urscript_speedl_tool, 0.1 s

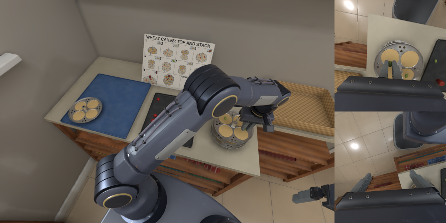R 403 474 26, 0 100 0, -89 0 45, 110. L 347 597 343, 0 100 0, -98 0 19, 10. Base. Head 27 54. Camera 739, 0 81 59, 100 0 0

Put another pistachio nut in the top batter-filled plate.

speedl(in_tool([0.000, 0.000, 0.000, 0.00, 0.00, 0.00]), a=5) # right
rq_move(0) # right
speedl(in_tool([0.001, 0.000, 0.044, 0.00, 0.00, 0.00]), a=5) # left
rq_move(237) # left
set_base([0.000, 0.000, 0.00])
set_head([0.00, 0.00])
